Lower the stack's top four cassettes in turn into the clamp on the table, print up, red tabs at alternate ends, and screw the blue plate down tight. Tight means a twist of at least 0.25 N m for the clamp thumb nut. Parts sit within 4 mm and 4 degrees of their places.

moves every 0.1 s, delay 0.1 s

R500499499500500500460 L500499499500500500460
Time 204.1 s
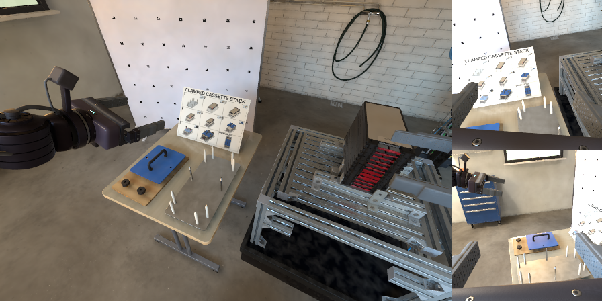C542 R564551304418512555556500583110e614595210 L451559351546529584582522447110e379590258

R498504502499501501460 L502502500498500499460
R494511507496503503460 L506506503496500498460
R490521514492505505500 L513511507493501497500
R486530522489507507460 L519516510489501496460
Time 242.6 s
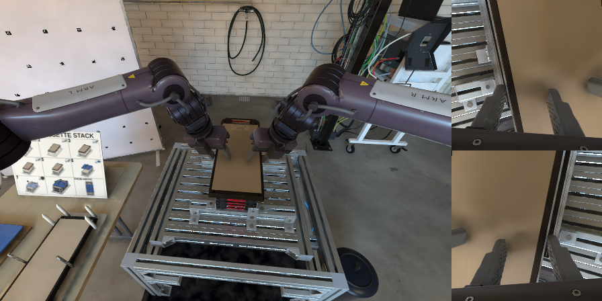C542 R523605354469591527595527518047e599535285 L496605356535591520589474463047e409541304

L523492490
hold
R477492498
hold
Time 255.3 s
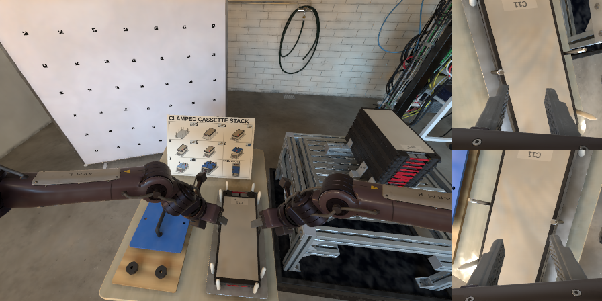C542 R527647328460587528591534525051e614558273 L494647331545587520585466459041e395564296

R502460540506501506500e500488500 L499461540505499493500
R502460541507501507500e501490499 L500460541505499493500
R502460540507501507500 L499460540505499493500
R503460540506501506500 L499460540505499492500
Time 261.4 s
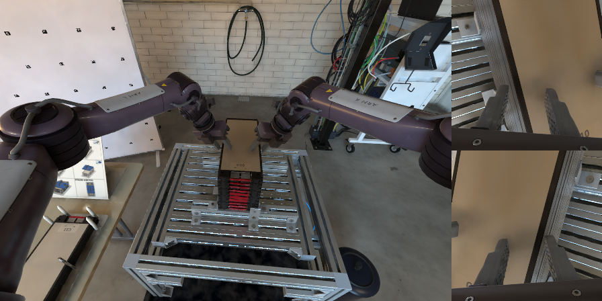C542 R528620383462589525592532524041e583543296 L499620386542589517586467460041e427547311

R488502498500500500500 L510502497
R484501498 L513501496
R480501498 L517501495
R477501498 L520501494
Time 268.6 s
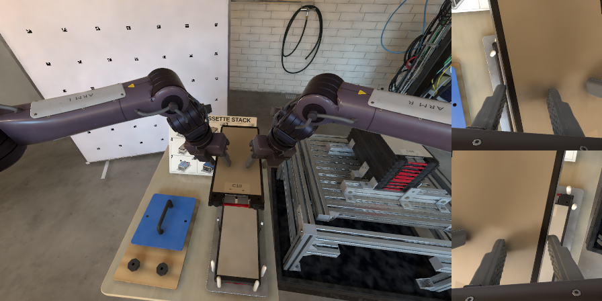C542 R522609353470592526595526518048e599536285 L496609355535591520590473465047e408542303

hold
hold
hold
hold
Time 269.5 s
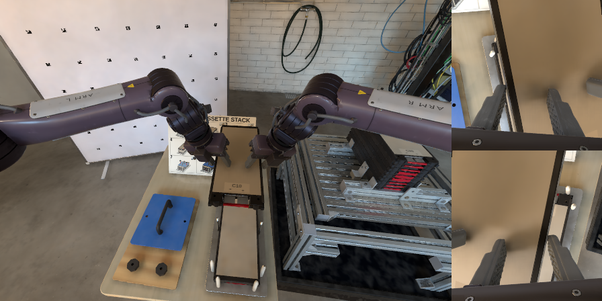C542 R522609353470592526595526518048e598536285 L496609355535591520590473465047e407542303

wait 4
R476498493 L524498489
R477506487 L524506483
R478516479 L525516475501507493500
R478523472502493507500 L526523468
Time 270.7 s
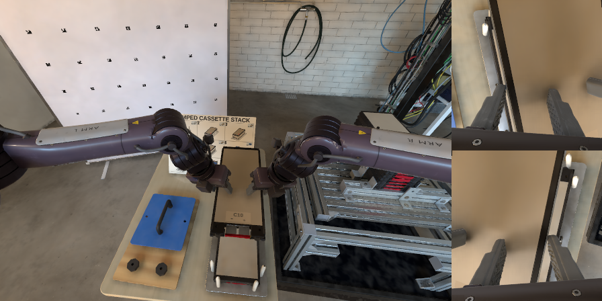C542 R523628338471592526595525518048e605546282 L497628340535592519589473464047e404551302

R478531476e503521500 L524531471500506492500
R478528483e500519500 L524528478
R477521490e498517502 L524521486
R477514496e497514503 L523513491
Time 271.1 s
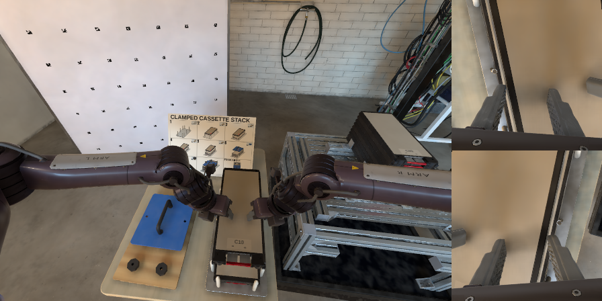C542 R523645328471592525595525518048e607554281 L497645330535592518589473464047e403560301

R477504499e497508503 L523504494
R476498498502495507496 L524497494
L524492495
hold
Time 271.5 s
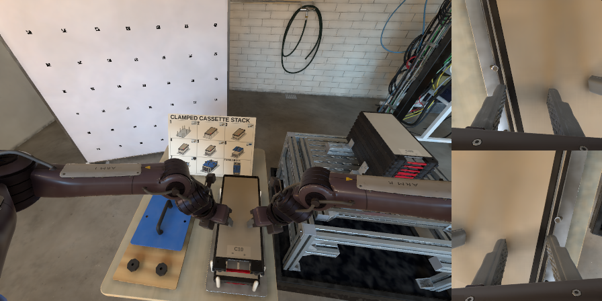C542 R524652327470592524595526518045e606557281 L497652329535592518589473464047e404564301

hold
R476491500503494508500
hold
hold
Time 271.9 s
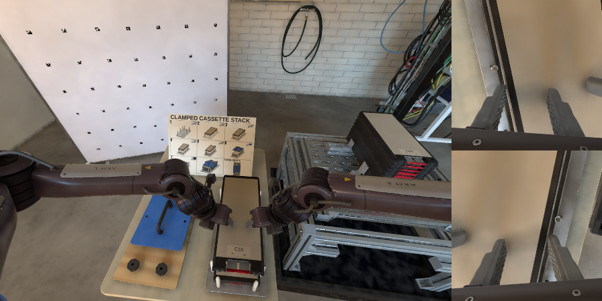C542 R523653327471592524595525518047e606557281 L497653329535592518589473464047e404564301

R477491499502495508504
hold
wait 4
R476492500 L523492495
R476493500 L523493495
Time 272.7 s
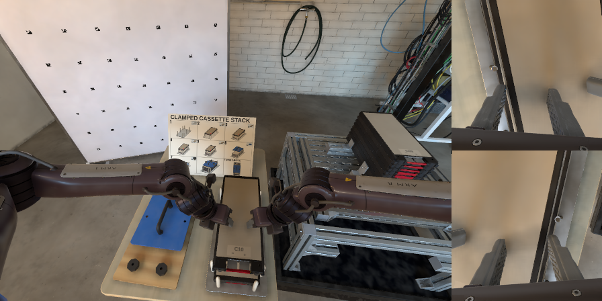C542 R524653327470592524595526518047e606557281 L497652329535592518589473464047e404564301

R476495500 L523495496
R476496501 L523497496501506491500
R476498501502494507500 L523498496
R476499501 L523499496
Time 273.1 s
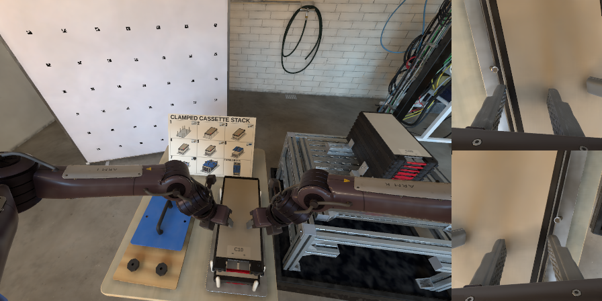C542 R524654327470592524595526518047e606558281 L497654330536592518589472463047e404565301

R476501500 L523501495
R476503499503495507500 L523503494
R477505499 L523505495
R477506500 L523505495500505492500
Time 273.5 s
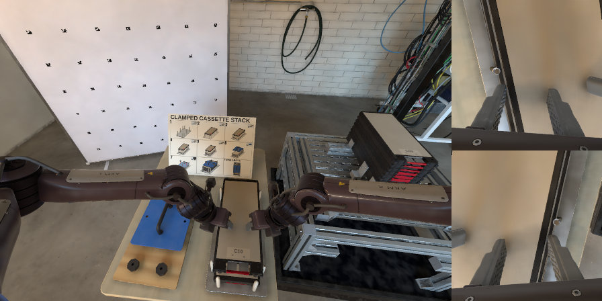C542 R523659327471593524595525518047e605560282 L497659330536592518589472463047e404567301

R477509500 L523508495
R477510500 L523510495e509509503
R477510499502495507500 L523509494
R477506500 L523505495
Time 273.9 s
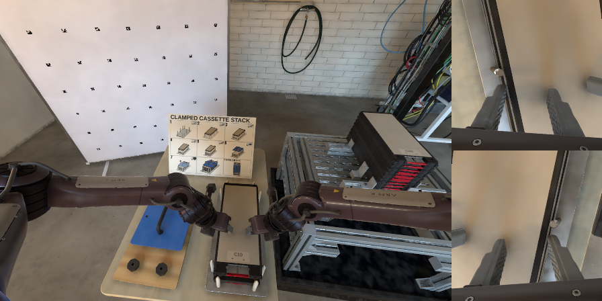C542 R524667327471593524595526518047e603565282 L497667330536592517589471464047e406571301

R477503500 L523502495
R477499500 L523499495
R476496499 L523496495
R476494499 L523494495
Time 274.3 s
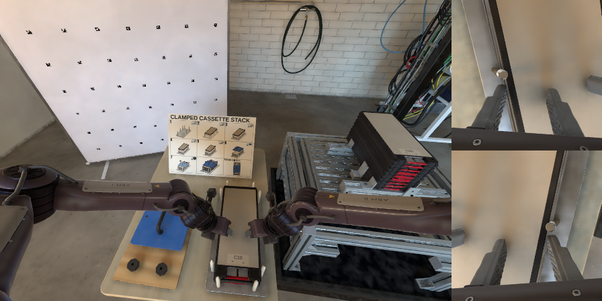C542 R524672328471593524595525519047e602567283 L497672330536592518589472463046e407573301

hold
hold
R478494499 L521494495
R480494499 L519495495
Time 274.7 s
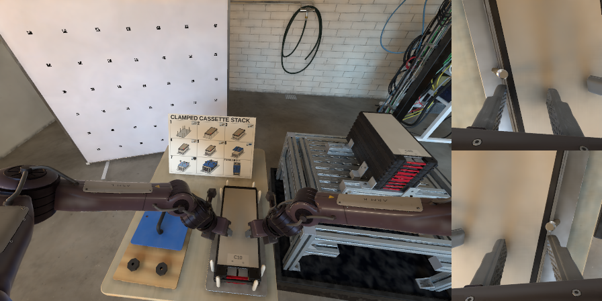C542 R524672328471592524595525519047e602568283 L497672330536591518589472463045e407573302

R484495499502495507500 L514495495500505493500
R488495498e503499498 L510496496
R493495498502496506500e504498497 L505496496
R496494498 L501495496501503496500
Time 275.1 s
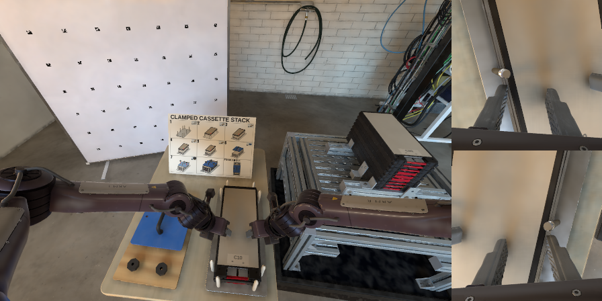C542 R524671328467591525593528521043e604567281 L496671330540590517587469461042e405573300

R500490497 L498491496
R502484497 L495486496
R504478496 L494479497
R505472496501500501500 L494472497
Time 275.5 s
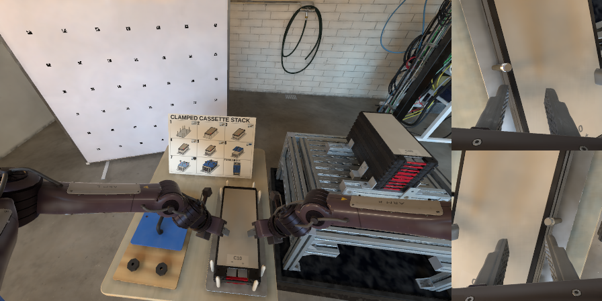C542 R525666327464590525592531523041e608564279 L495666329542589517585468459041e401570298

R503465499 L496465501
R502460505502500501500 L497461506501500498500
R501459517503500503500 L498459517502499496500
R501460528504500505500e504484497 L498459528504499495500e493484497
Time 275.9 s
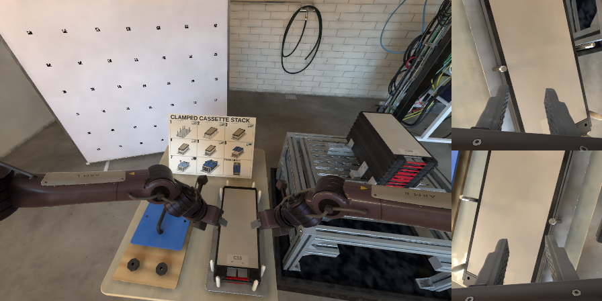C542 R526651329462588528592532524041e611559276 L493652331544588518585466459041e397565297

R501460535506501506500e502486498 L498460537505499493500e494485497
R501460539507501507500e501490499 L499460541505499492500e496488498
R501461541507501507500e500492500 L499460541506499492500e497490498
R501460541507501507500e498493502 L498460541506498492500e499492499
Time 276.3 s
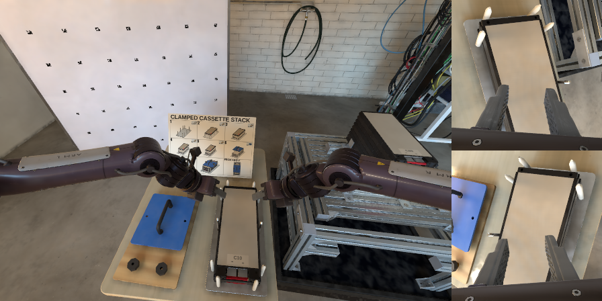C542 R527634345454582536589538526041e613553274 L493634348553581525581460457041e393558295

R501460540507501507500e497493504 L498461541506498492500e501493502
R501461539507501507500 L498461540506499492500
R501465535507501506500 L498465535505499493500
R502471529506501505500 L499470530504499494500
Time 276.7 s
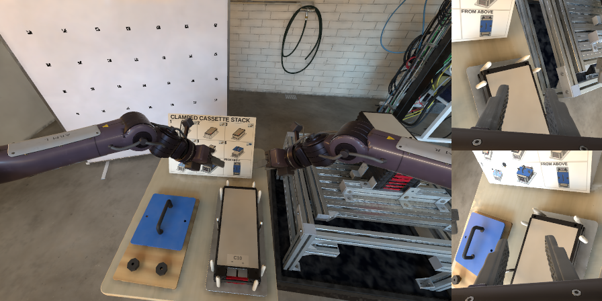C542 R528617363447572545585544529041e612550275 L492617366561572533577454456041e393555295

R501480519504500504500 L499481519503499496500
R500489509502500502500 L500490509502499498500
R500495502 L500495502
hold
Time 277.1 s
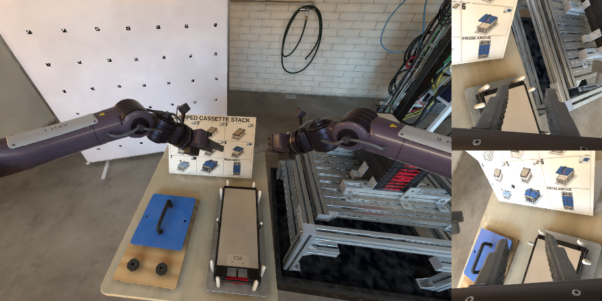C542 R528610370444568548583547531041e611549276 L492610374564567536575452455041e394554295

hold
L500500499
hold
B501496500
B502491499
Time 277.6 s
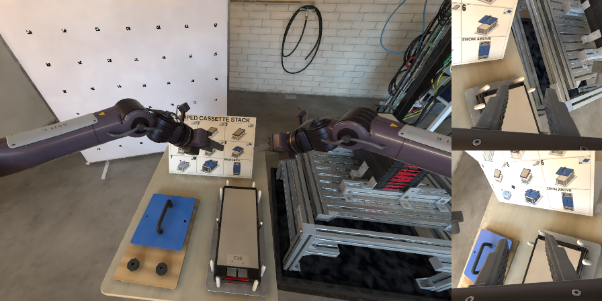C542 R528609370444568548583547531041e611549276 L492610374564567536575452455041e394553295

B504484499
L503499499500500500500 B506478499
B508471499
B509465499
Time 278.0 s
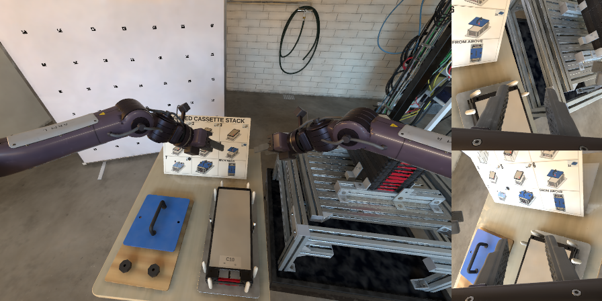C542 R529609370444568548583546531041e610549276 L493610374565567536575452455041e393554295

B510460499
B512456498
B513451498
B514446498
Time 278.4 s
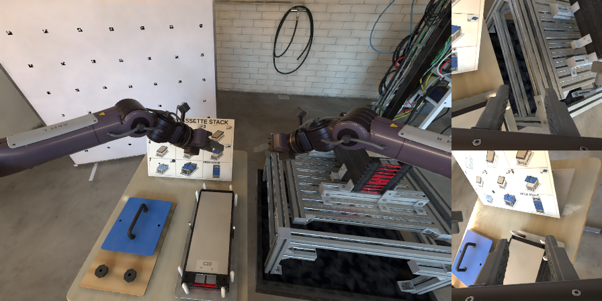C542 R529609370444568548583546531041e609549276 L492610374565567536575452455041e392554295

B515442498
B516439497
B516436497
B516435497
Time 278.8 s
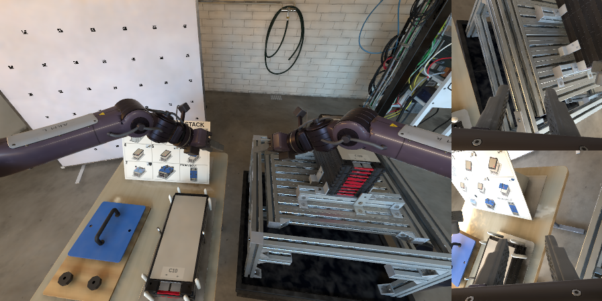C542 R528609370444568548583547531041e611549276 L492610374565567536575452455041e394554295

B517433498
B518433498
B518432497
B517433497
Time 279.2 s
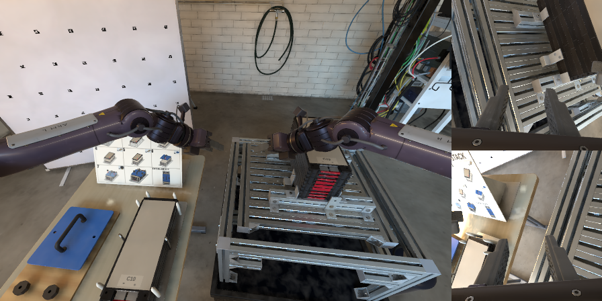C542 R528609370444568548583547531041e611549276 L492610374565567536575452455041e394554295

B517434497
B517436497
B516438498
B515441498
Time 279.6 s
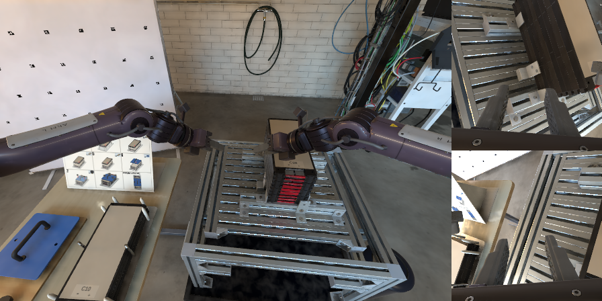C542 R528609370444567548583547531041e607549275 L492610374564567536575452455041e390554295

B514444498
B513449498
B512454498
B511458498
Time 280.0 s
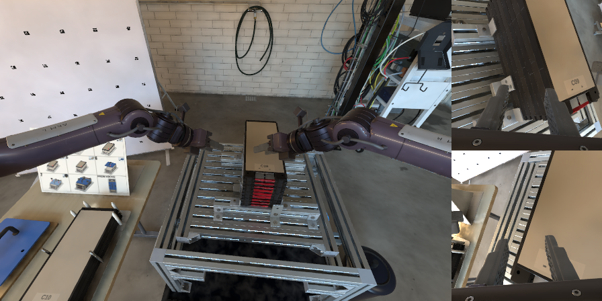C542 R528609370444567548583547531041e610549276 L492610374564567536575452455041e393553295

B510463499
B508469499
B506475499
B505482499
